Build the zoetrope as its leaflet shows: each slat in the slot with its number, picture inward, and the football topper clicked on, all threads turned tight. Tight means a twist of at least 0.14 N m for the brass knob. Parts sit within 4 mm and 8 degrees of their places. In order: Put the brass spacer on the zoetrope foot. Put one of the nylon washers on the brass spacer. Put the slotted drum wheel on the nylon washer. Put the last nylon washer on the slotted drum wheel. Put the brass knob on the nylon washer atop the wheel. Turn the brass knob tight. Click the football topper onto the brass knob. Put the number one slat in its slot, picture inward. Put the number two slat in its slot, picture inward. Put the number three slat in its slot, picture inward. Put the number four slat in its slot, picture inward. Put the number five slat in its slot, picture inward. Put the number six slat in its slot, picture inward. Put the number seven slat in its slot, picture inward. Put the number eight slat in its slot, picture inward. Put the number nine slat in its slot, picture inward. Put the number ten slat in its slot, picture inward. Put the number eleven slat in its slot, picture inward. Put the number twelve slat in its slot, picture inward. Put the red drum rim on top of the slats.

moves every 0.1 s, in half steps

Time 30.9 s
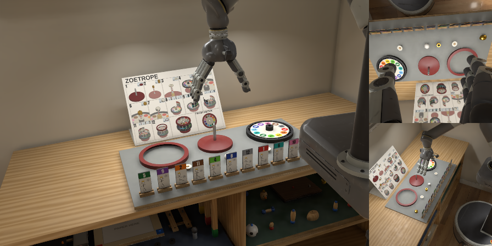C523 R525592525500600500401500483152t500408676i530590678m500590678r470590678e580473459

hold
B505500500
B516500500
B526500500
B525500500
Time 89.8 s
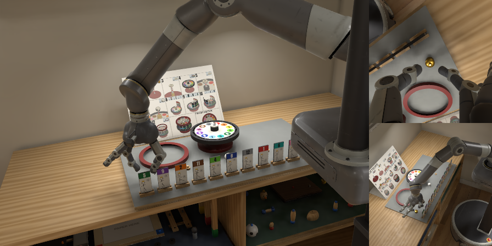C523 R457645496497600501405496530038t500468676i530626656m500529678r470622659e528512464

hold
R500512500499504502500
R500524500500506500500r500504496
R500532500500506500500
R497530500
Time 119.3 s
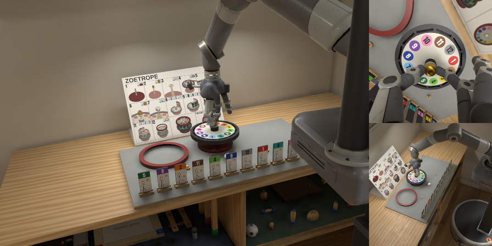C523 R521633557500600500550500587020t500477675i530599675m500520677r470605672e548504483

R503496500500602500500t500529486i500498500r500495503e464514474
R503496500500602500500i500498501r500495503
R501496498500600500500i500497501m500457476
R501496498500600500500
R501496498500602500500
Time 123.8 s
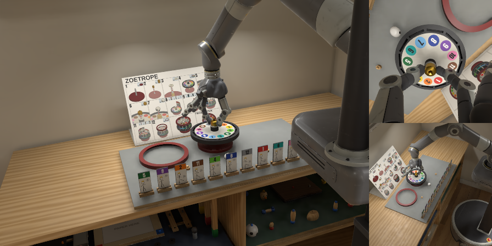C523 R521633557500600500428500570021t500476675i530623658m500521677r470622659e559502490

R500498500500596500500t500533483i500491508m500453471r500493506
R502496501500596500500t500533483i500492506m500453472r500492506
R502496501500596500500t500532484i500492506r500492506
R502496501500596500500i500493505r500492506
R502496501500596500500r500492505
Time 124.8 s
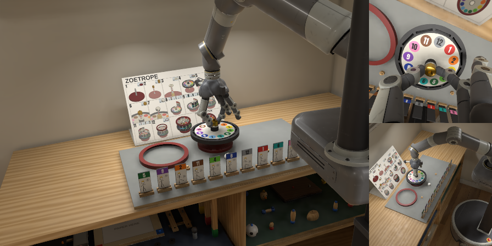C523 R521633557500600500587500550019t500477675i530603673m500520677r470600675e543506479

R503496500500558500500
R503496500500546500500
R503496500500544500500
R503496500500544500500
R501496498500544500500
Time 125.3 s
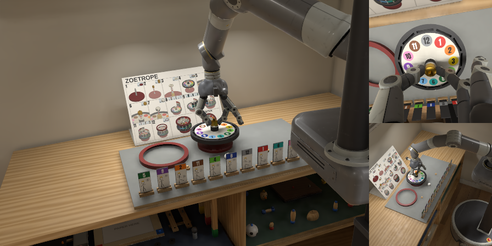C523 R521633557500600500600500505019t500477675i530603674m500520677r470599675e538509476

R501496498500544500500e482510487
R503496497500544500500
R503496497500544500500
R503496497499544502500
R501496498499528502500
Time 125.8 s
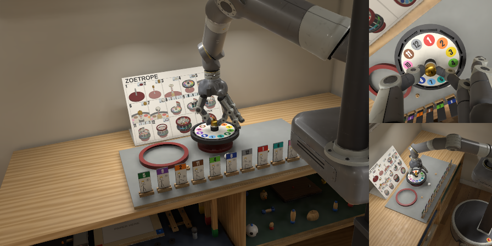C523 R521633557500600500594500466020t500477675i530603674m500520677r470599675e534512473

R501496498500510500500
hold
hold
R503494497t500519493i500503498m500472488
Rt500502499i500501500m500497499
Rt500499500m500501500
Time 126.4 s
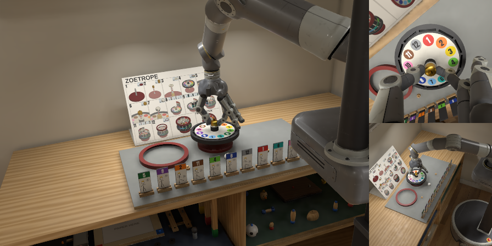C523 R521633557500600500594500465021t500476675i530602674m500521677r470599675e534512473

Rt500498500m500502500
Rt500498499i500501500m500503499
Rt500494500i500505497m500507500r500506497
Rt500493500i500512491m500508500r500514491
Ri500512491m500506501r500518488
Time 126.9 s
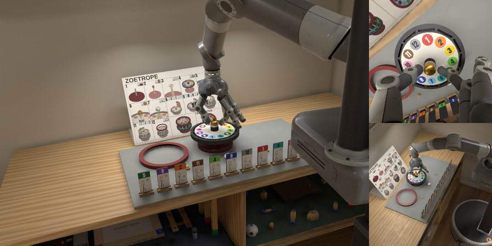C523 R521632556500600500593500464035t500470676i530607671m500528677r470605672e534512473

Rt500497500i500509494r500516488
R500488500i500515488r500513490
R501474498i500512490
R503458487500492500500i500507494r500505496
R508446470500482500500i500504496
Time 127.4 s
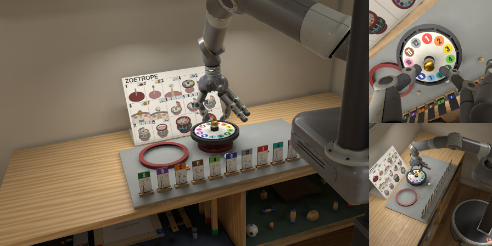C523 R522627555500600500594500466041t500467676i530622659m500531678r470624658e535508471

R516452445500466497500
R523474419500450497500
R526498406500442497500
R527514405498440496500
R523540416498448496500
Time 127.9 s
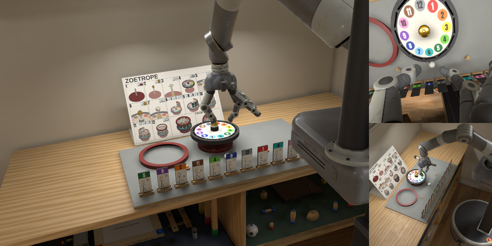C523 R528622534502600501599498513041t500467676i530624657m500531678r470625657e541490458

R518566436498462496500
R510580461500476497500
R503580484
R503562497
R501542498500500500500
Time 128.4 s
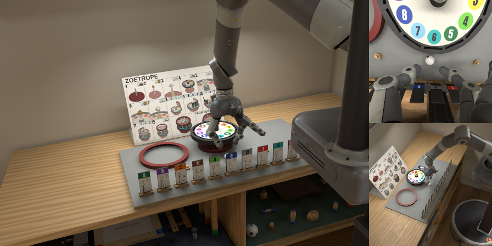C523 R530642524504600501595496532041t500467676i530624657m500531678r470625657e538495462

R500522500
R500506500
hold
hold
hold
hold
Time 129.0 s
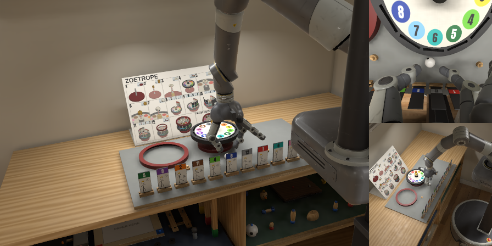C523 R530644524504600502595496532041t500467676i530624657m500531678r470625657e538497463

R500512500
R500526500
R502532501
R500530503
R502528501
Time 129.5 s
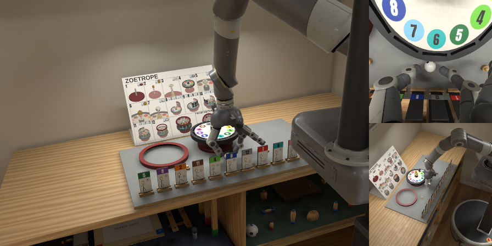C523 R530651524504600502595496532041t500467676i530624657m500531678r470625657e536501466

R503524500t500504500m500496500
R500514500t500511500m500489500
R500506500t500503500i500499501m500494499r500499500
Rt500502500i500501500m500498500r500500499
Rt500502500m500497499r500500499
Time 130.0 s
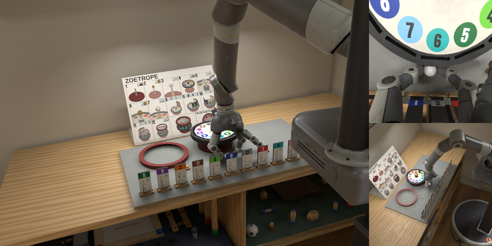C523 R531654524504600502595496532029t500472676i530624657m500524678r470623658e536504468

Rt500508498i500496504m500488497r500497503
Rt500513496i500493506m500480493r500496504
Rt500514495i500493506m500479492r500492506
Rt500515495i500492506m500479492r500492506
R500498500i500492506r500492506
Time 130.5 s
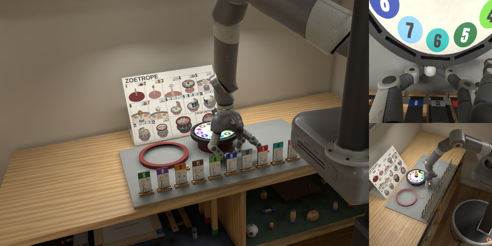C523 R531654524504600502595496532024t500474675i530618663m500521677r470616663e536504468

R501486498i500492506r500492505
R501472498i500492505r500492505
R500456500i500492505r500492505
R500442500i500492505r500492505
R500420500i500492504r500492504
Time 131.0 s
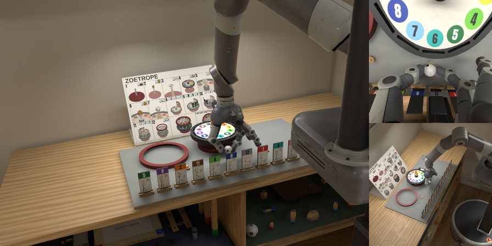C523 R531645524503600502595496532024t500474675i530605671m500522677r470605671e538497464

R499400507i500494503r500492504
R492398527i500496502r500493504
R485410553i500495502r500495503
R476444585498502499500
R469476606e482550551
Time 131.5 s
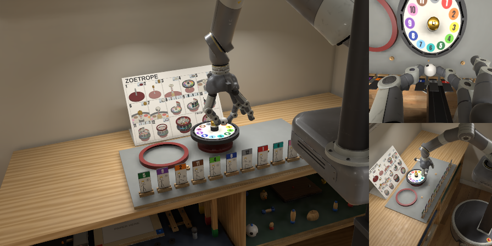C523 R527621536503600502595496532024t500474675i530596676m500522677r470595676e543490460

R469494606498502499500
R472502593500502500500
R483512562
R492520533
R497514513
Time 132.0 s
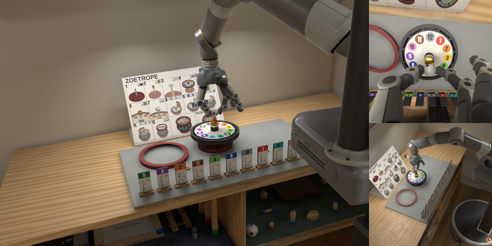C523 R521623556504600501595496530024t500474675i530595676m500522677r470595676e539504473

R497504503
R500500500
hold
hold
R500506500
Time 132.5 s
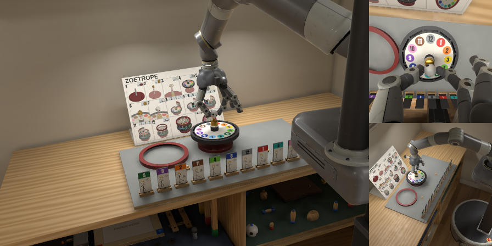C523 R521623557504600501595496530024t500474675i530595676m500522677r470595676e539504473

R500512500500502500500
R500516500
R500514500
R501508498
hold
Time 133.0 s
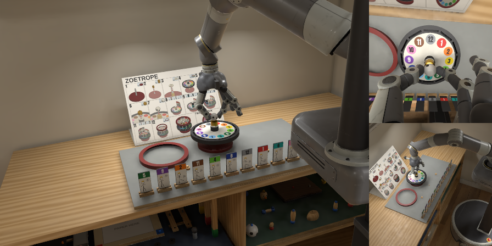C523 R521627557504600501595496530024t500474675i530595676m500521677r470595676e539506474

R500500500
hold
Rt500517494i500501500m500474489r500501499
R500502500t500527488i500503499m500460479r500503499
R500504500t500533484i500501499m500453472r500502499
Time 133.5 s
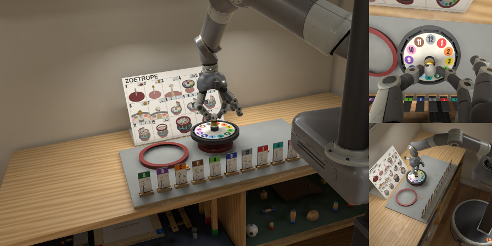C523 R521627557504600501595496530023t500475675i530597675m500521677r470597675e539506474

R500506500i500499500m500453472r500499500
R501508498
R501512498i500499501m500452472
R501516498
R501518498
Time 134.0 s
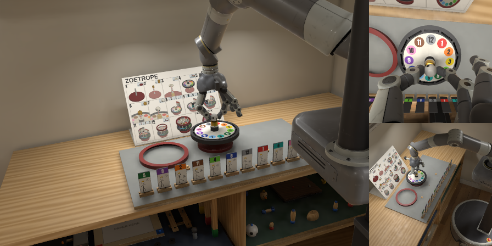C523 R521628557504600502595496530022t500476674i530596676m500521677r470595676e538506474

R501522498
R501526498
R501528498
R503528500
hold
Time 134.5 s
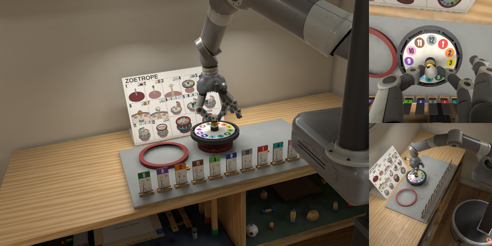C523 R521630557504600502595496530018t500478673i530595676m500519677r470595676e538507475

hold
Ri500499500m500456475
hold
R501502498
R503500497
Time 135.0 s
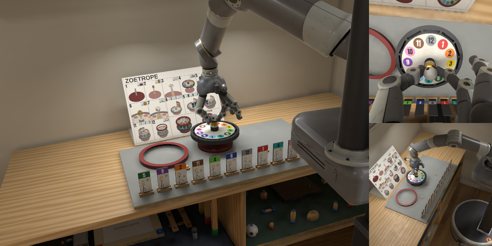C523 R521631557504600502595496530017t500478674i530594676m500518676r470595676e538508475

R503498497
R501496498
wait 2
R501498498t500516494m500476490
R503500497t500501500m500499500
Rt500499500m500501500
Rt500498500m500502500
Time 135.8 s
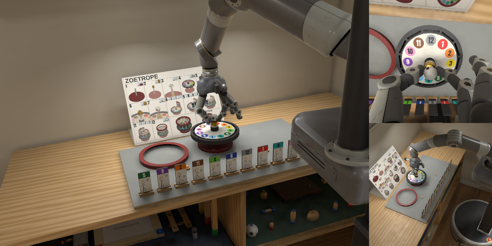C523 R521630557504600502595496530022t500475674i530594676m500521677r470595676e538508475

Rt500497500m500503500
Rt500493500i500509496m500508500r500509496
R500500500t500491501i500517491m500509501r500516492
Rt500494501i500517491r500517491
Rt500498501i500522484m500501501r500522484
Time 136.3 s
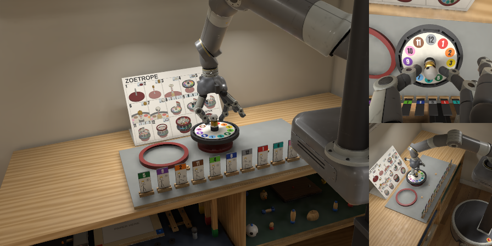C523 R521631557504600501595496530039t500467675i530611668m500530678r470611668e538508475

Ri500516488m500498500r500516488
R500498500t500506499i500507495m500490498r500506495
R500494500t500501500i500504497m500497499r500503497
R500490500t500507499i500499501m500490498r500497502
R500488500t500500501i500502498m500504502r500503497
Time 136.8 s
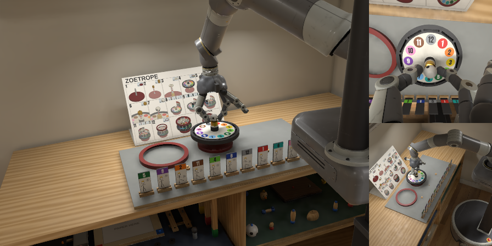C523 R521629557504600501595496529028t500472675i530623659m500523677r470622659e538507475

R500486500
R500488500m500506501
Ri500503497m500502500
hold
Rt500505500i500502498m500495500
hold
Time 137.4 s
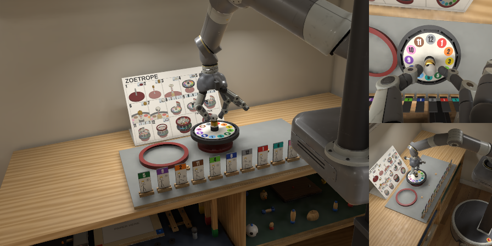C523 R521627557504600501595496530033t500471676i530622659m500527678r470624657e539506474

Rt500505500m500495500
Rt500501500i500503497m500499500
Rt500506498i500502498m500491497r500498502
Rt500511496i500498502m500483494r500496504
Rt500515494i500494505m500478491r500493506
Rt500514495i500492506r500492506
